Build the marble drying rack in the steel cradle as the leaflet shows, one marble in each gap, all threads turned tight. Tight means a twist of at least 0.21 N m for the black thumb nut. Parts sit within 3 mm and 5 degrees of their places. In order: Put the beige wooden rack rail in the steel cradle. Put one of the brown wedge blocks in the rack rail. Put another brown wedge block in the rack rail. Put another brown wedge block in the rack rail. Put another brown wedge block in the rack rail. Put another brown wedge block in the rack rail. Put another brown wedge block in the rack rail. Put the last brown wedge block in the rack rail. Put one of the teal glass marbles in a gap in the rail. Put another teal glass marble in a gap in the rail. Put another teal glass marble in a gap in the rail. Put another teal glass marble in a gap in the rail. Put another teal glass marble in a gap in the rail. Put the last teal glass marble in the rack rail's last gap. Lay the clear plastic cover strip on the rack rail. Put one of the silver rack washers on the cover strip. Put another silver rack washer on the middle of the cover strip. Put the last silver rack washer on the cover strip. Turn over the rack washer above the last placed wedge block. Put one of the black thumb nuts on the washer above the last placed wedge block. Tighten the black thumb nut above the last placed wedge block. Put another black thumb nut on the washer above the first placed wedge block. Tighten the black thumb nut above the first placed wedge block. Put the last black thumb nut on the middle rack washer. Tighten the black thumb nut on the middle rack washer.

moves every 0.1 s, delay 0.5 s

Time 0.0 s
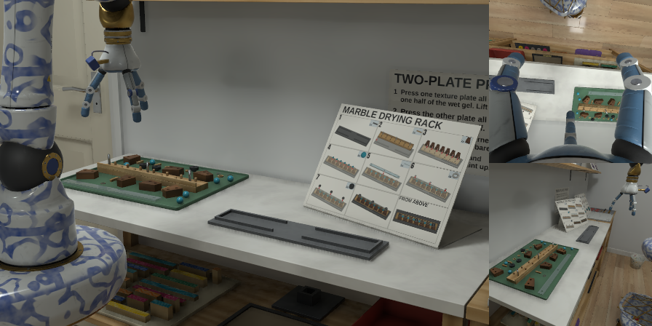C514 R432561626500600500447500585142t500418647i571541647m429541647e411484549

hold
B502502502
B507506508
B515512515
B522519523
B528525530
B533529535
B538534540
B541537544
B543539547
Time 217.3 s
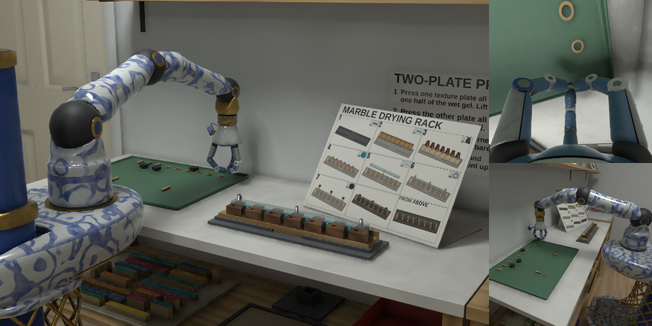C514 R489631742500600500599500511010t500487633i511507633m489506633e436540689

R525491440498501500500
R526491440498502500500
R526491439499502500500
R525491440e514487480
R525491440499501500500
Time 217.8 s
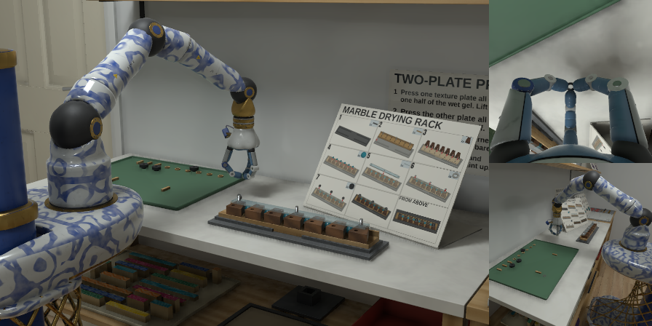C514 R501627713500600501600500509010t500487633i511507633m489506633e440523678

R525491440499502499500
R525492440
R525491440499502500500
R525492442
R524493444
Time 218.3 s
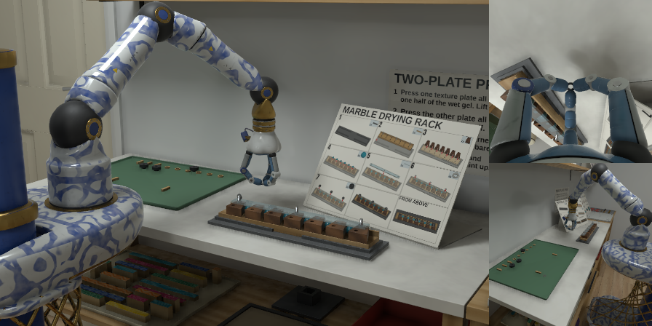C514 R515622680500600500600500507010t500487633i511507633m489506633e448515666

R518499455500501500500
R513504469
R507504484499501499500
hold
hold
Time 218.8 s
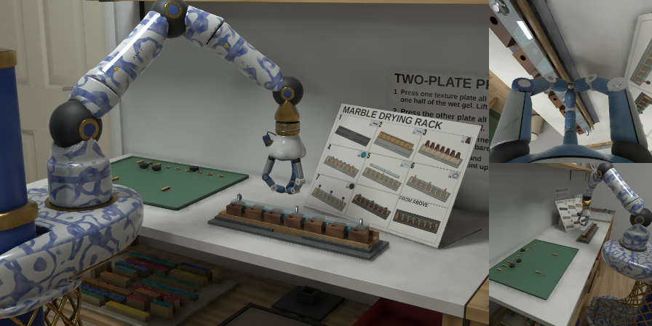C514 R529618646501600499600500504010t500487633i511507633m489506633e459512653

hold
R499506500
R497512500
R498511499
R499506500
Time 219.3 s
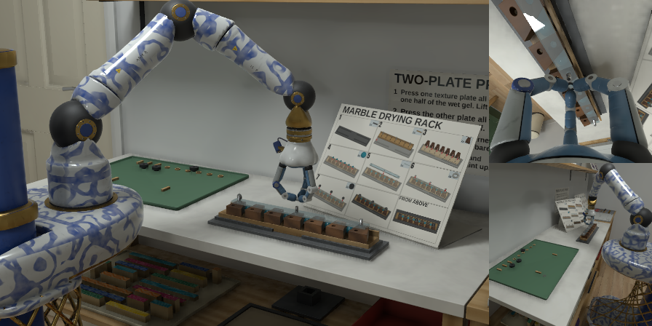C514 R532619640501600499600499503010t500487633i511507633m489506633e462513649

R500504500
R500504500
R500503500
hold
hold
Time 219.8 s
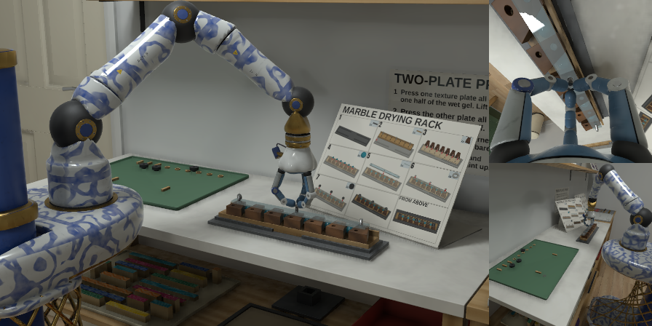C514 R531623640501600498600499503010t500487633i511507633m489507633e464515650

R500498500
R500493500
R500489500
R500489500
R500493500
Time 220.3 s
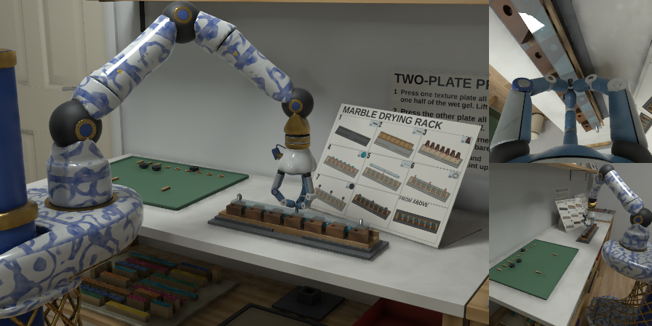C514 R531623640501600498600499503009t500488632i511507632m489507632e464515650

hold
R500499500
hold
R500501500
R500507501
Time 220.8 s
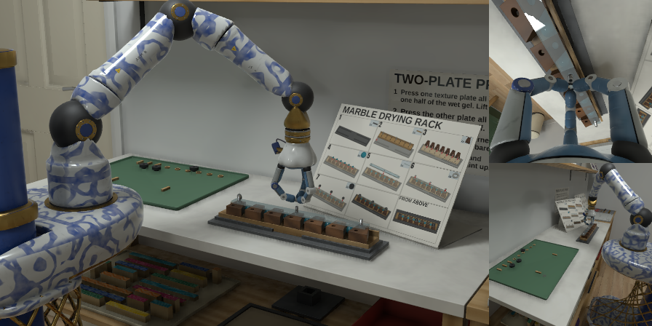C514 R531619640501600499600499502009t500488632i511506632m489507632e462513649

R500512502
R500510501
R500506500
R500504500
R500504500
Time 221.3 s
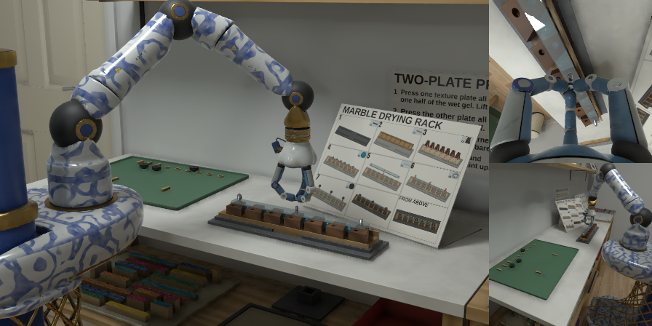C514 R531621640501600498600499503009t500488632i511506632m489507632e462513649

hold
hold
hold
hold
R500503500e501504503
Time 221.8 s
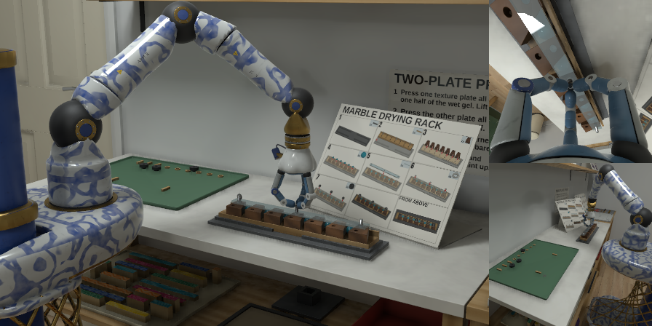C514 R531624640501600498600499503009t500488632i511506632m489507632e464515650

R500507500
hold
R500502499
hold
hold
Rt500502499i496499498m503497498
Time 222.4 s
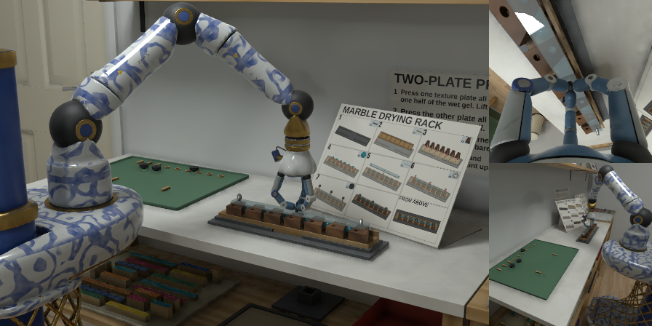C514 R531626640501600498600499503009t500487632i511506632m489506632e464516651

Rt500501499i499500499m501499499
Rt500499500i501500500m499500500
Rt500498500i501501500m499501500
Rt500498500i502501500m498502500
Rt500497500i502502500m497502500
hold
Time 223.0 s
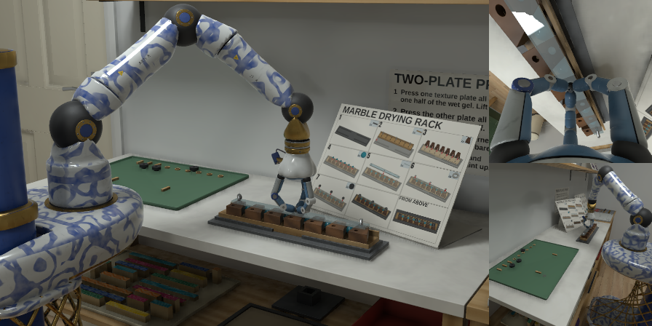C514 R531626640501600498600499503010t500487633i511506632m489506632e464517650

hold
hold
hold
R500498500
R500492500
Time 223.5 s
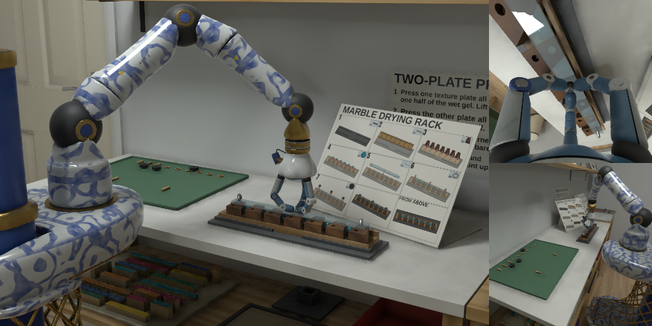C514 R531626640501600498600499503017t500484633i514508632m486508632e465517650

R500486500
R500483500
R500484500
R500490500
hold
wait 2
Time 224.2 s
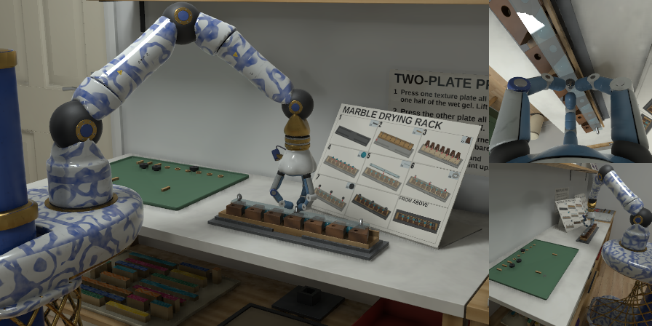C514 R531622640501600499600499503017t500483633i514508632m486508632e463514650

R489500509
R477499519500499500500
R464499528500498500500
R455499534500498501500
R450499538500498501500
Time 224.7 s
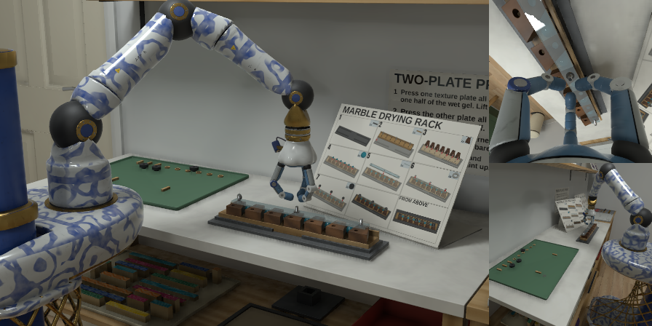C514 R531619640501600498600499502017t500484633i514508632m486508632e462513650

R449498539500498501500e463485513
R449498538500498501500
R450499538500498501500
R450499539500498501500
R450499539500498501500
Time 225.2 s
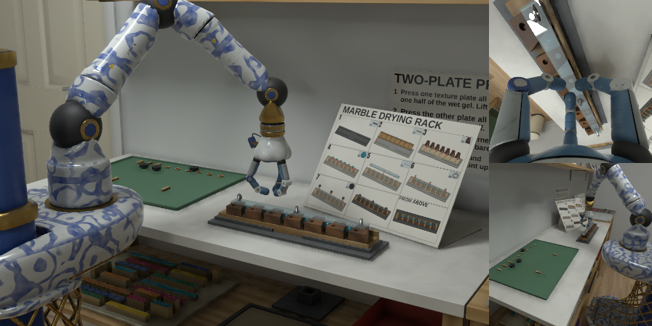C514 R511618655501600499600499505017t500484633i514508632m486508632e447505654

R450499539500498501500
R450499538500498501500
R450499538500498501500
R450499539e469500507
R450499539500498501500
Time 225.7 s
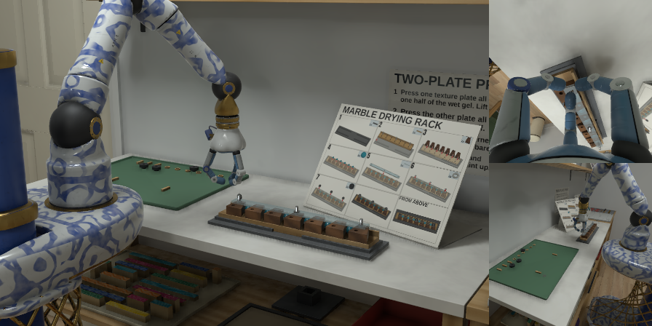C514 R481618679501600499600499509017t500483633i514508632m486508632e428498658

R449499539
R450499538501498500500
R450499538501498500500
R450499539501498501500
R450499539501498501500
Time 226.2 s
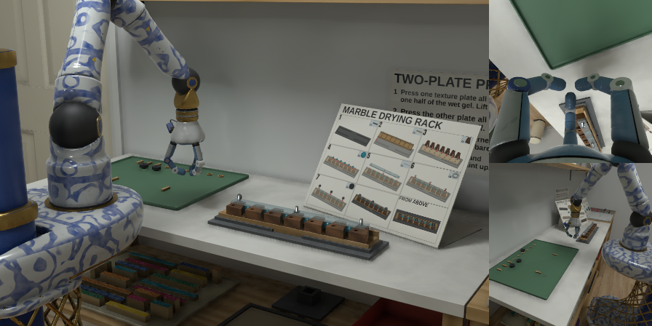C514 R453617700501600499599500513017t500483633i514508632m486508632e411498662

R450499539500498501500
R450500538500498501500e474516512
R451504539501498500500
R452508538501498500500
R454516536501498501500
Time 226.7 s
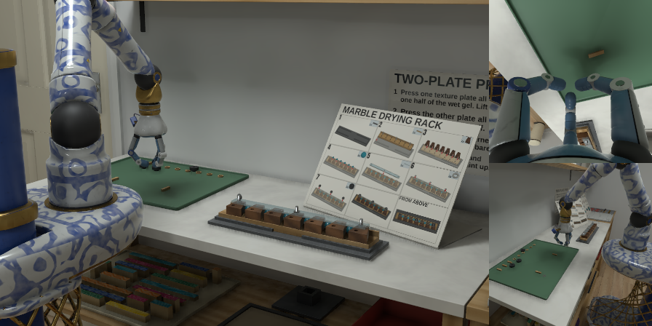C514 R429617719501600499599499516017t500483633i514508632m486508632e397501666

R458522533501498501500
R468522525
R480516517
R490509509
hold
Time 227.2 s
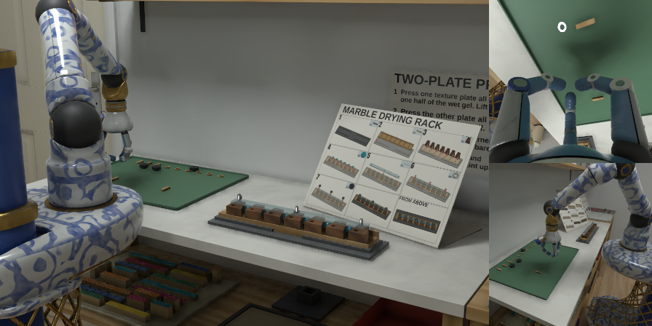C514 R399622741501600499598500520017t500483633i514508632m486508632e384513674

hold
hold
hold
hold
R501499500
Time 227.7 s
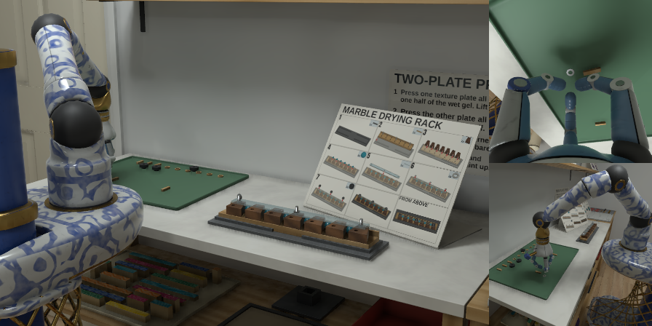C514 R391628748501600499598500521017t500483633i514508632m486508632e380522680

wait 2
R501500500
hold
R500501500
R500509499
R500517499
R500520499
R500520499
R500517500
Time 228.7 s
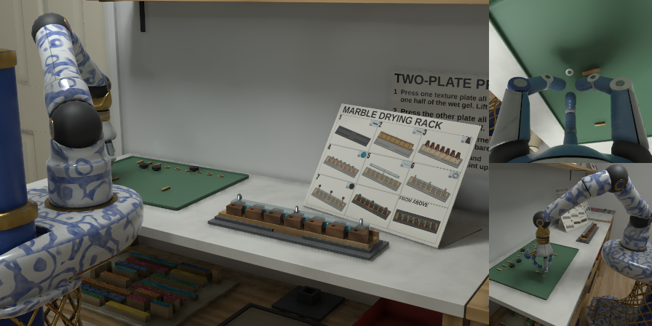C514 R392628748500600500598500521017t500483633i514508632m486508632e380522680

R500514500
R500508500
hold
hold
Rt500505500i496498500m504498500
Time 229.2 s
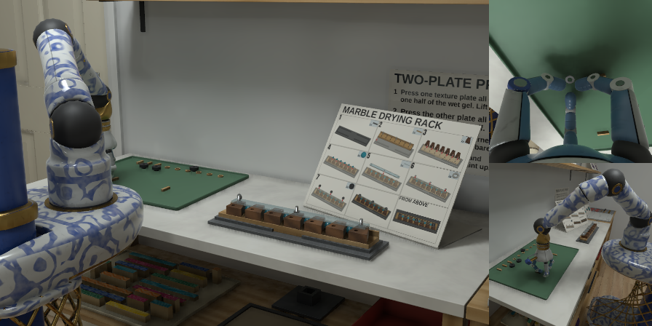C514 R392637747500600499598500521017t500483633i514508632m486508632e380527683

hold
Rt500505500
Rt500504500i496498500m504498500
Rt500500499i499499499m501499499
Rt500502498i496497497m504497497
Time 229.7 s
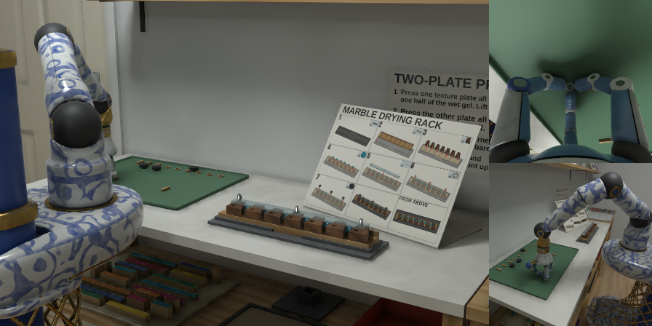C514 R392639747500600500598500521014t500486632i513508632m487508632e380528683

R500500499t500503497
R499495499
R500491500
R500490500
R500489500
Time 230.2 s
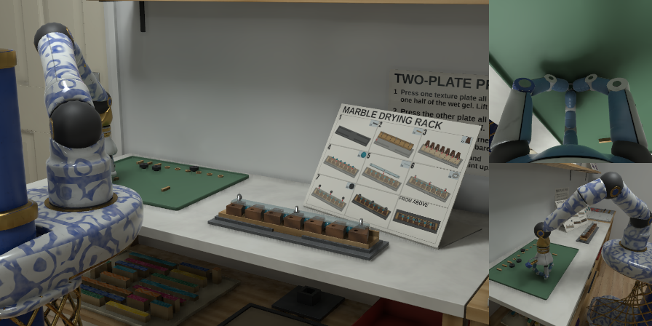C514 R392639747500600500598500521010t500487632i511506632m489507633e380528683

R500488500
R500490500
hold
hold
hold
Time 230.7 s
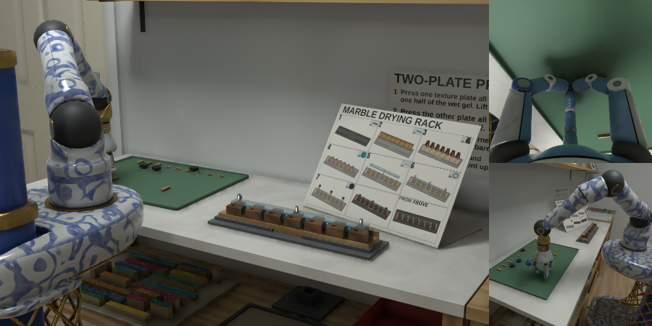C514 R392635747500600500598500521010t500487632i511506632m489506632e380526682

R511497492e502494497
R524495483e507486493
R537493473e515478490
R545492467e520475489
R549491464
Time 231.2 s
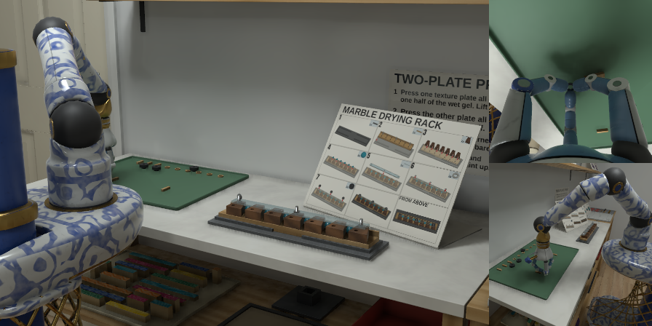C514 R392633747500600500598500521010t500487632i511506632m489506632e380524681

R551490463499501500500
R551490463
R551490464499501499500
R551490463
R551491463499501500500
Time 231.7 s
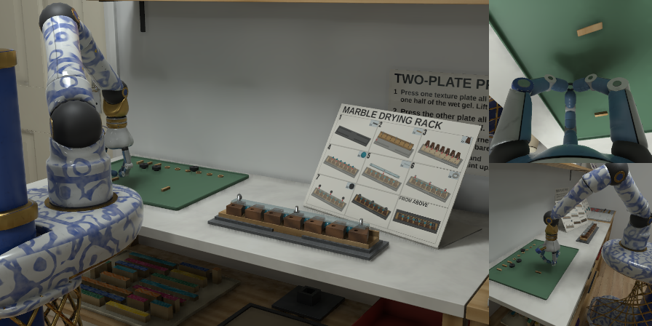C514 R414629731500600500598500520010t500487632i511506632m489506632e389513676

R552491463
R552491464500501499500
R551490464500501499500e523493489
R550491464
R551492463499501500500
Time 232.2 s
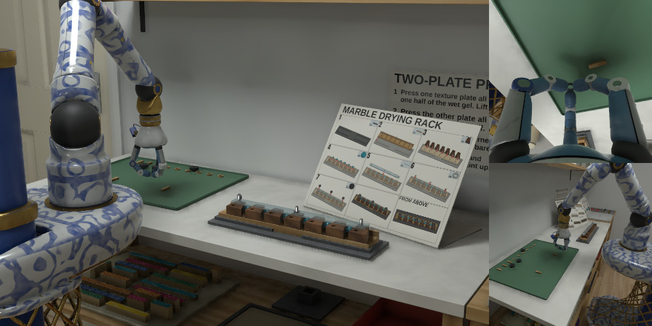C514 R439624713500600500598500519010t500487632i511506632m489506632e404503669

R552492463
R551493463
R550494462499501499500
R551495462
R550497462500501499500
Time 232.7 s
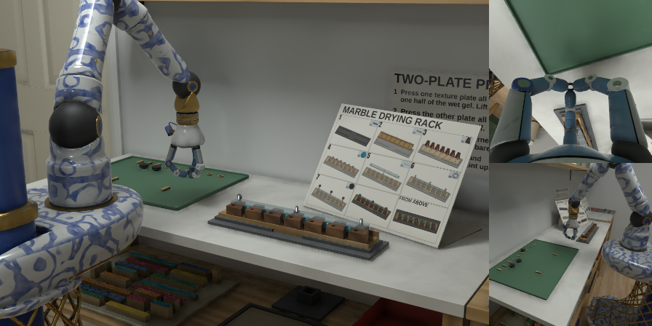C514 R470619691500600500599500517010t500487632i511506632m489506632e419499662

R550498462
R550498462500501500500
R550499462e533515494
R551500461500501499500e534517493
R551500461
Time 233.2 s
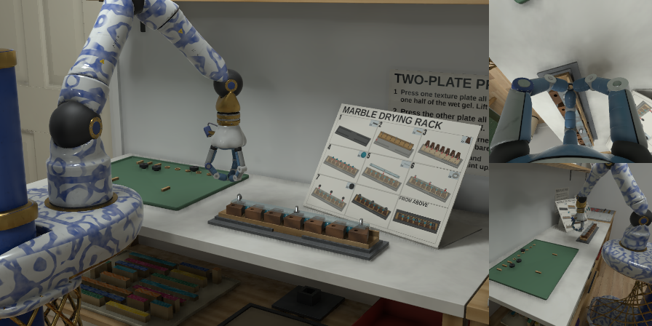C514 R498616670500600499599500516010t500487632i511506632m489506632e435500657

R550500461500501499500
R550500461500501499500
R551500461500501499500
R550500461500501499500
R550500460500501498500
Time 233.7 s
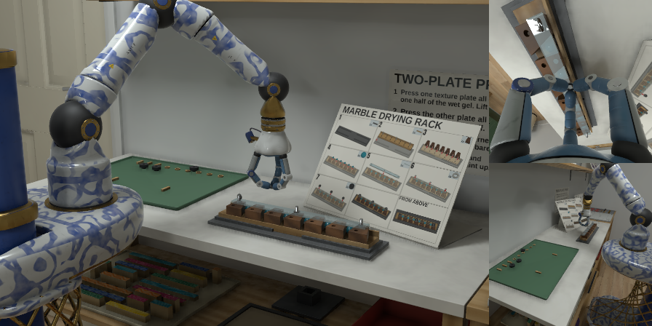C514 R525616649500600499599500514010t500487632i511506632m489506632e455508653

R550500461500501498500
R547501463
R537505471500501499500
R526508481
R514505491
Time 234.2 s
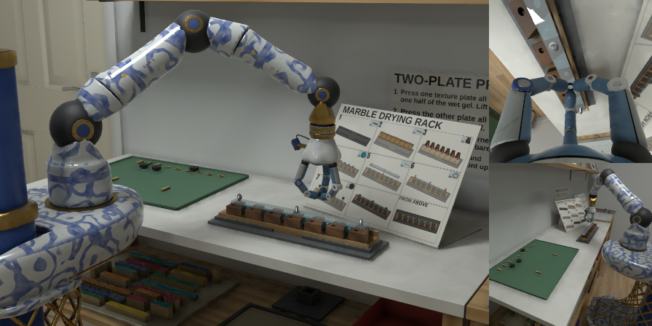C514 R549616630500600499599500513010t500487632i511506632m489506632e475523641

hold
hold
hold
R499504502
R498508503
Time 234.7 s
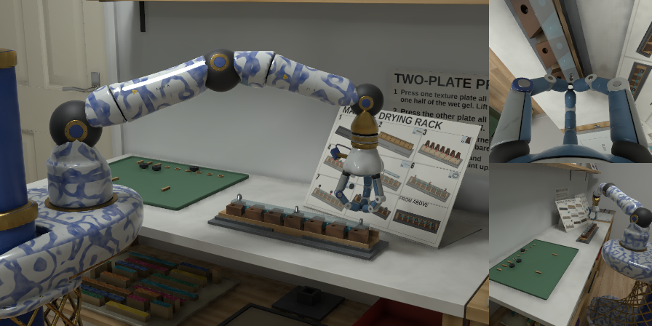C514 R567618616500600498599501512010t500487632i511506632m489506632e487541627

R498509503
R498508502
R498506501
R499504501
R500504500
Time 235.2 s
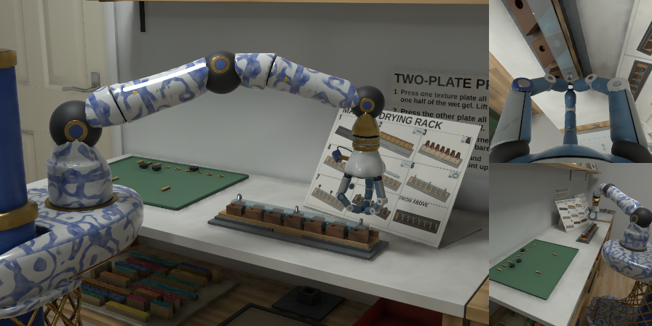C514 R566621617500600498599500512010t500487632i511506632m489506632e487541628

R500503500
R500502500
hold
hold
R500504500
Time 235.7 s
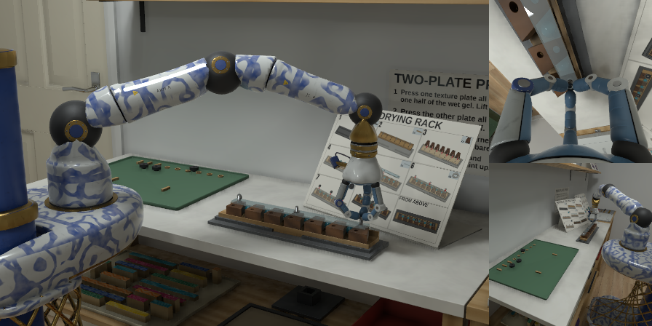C514 R566623618501600498599500512010t500487632i511506632m489506632e487541629

R500507500
R500506500
hold
hold
hold
Rt500502499i498499499m502499499
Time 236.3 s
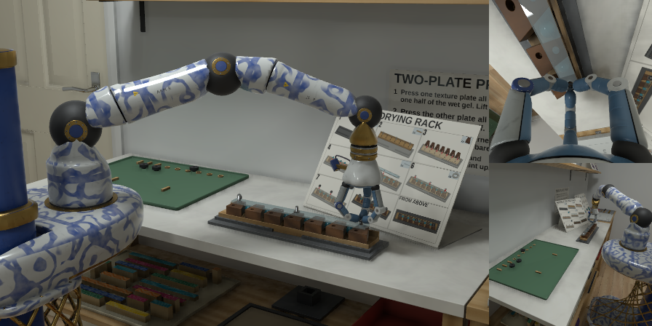C514 R566625618500600498599500512010t500487632i511506632m489506632e487542629

Rt500501500i499500500m501500500
Rt500499500i501501500m499501500
Rt500498500i502501500m498501500
Rt500497500i503501500m497501500
Rt500497500i502501500m498501500
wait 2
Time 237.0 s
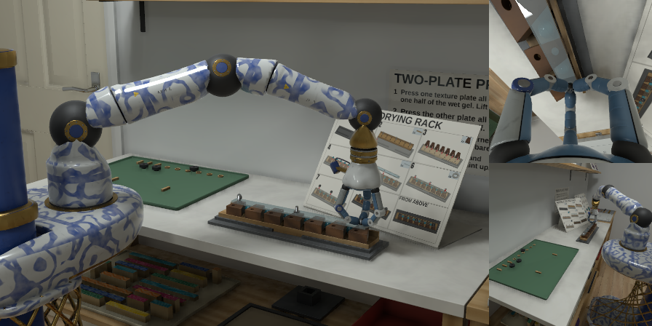C514 R566626618501600498599500512010t500487633i511507633m488507633e487542629

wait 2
R500495500
R500488500
R500484500
R500483500
R500486500
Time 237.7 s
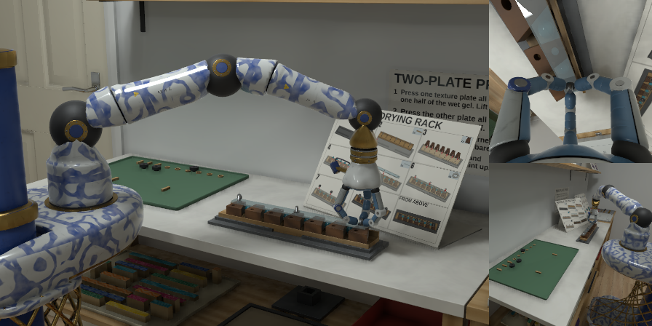C514 R566626618501600498599500512016t500484633i514508632m486508633e487543629

hold
hold
hold
hold
hold
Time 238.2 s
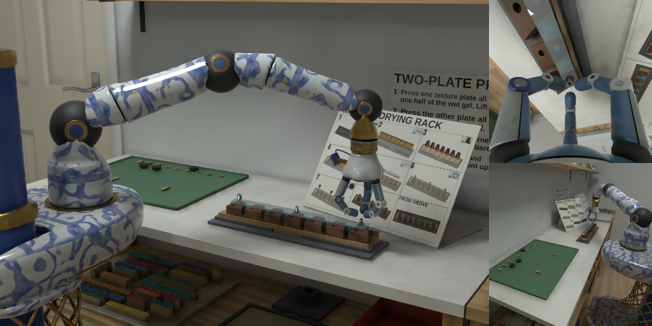C514 R566619618501600499599499512016t500484633i514508632m486508633e486539628

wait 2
R487499508500497500500t500495500i505503500m495503500e492486514
R473499517500492500500t500494500i506504500m494504500
R459497527500488500500t500494500m495503500
R450498532500485500500t500497500
R445498536500484501500
R444497537500483501500
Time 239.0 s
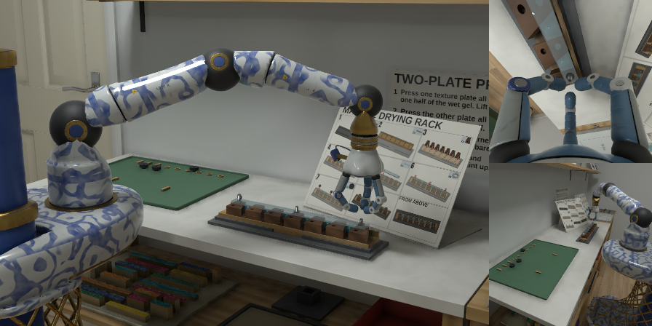C514 R562619620501600499599500515021t500481633i516509632m484509633e485537631

R444497537500483501500
R444497536500483502500e463472515
R444497536500483502500
R444498536499483501500
R445498535499484501500
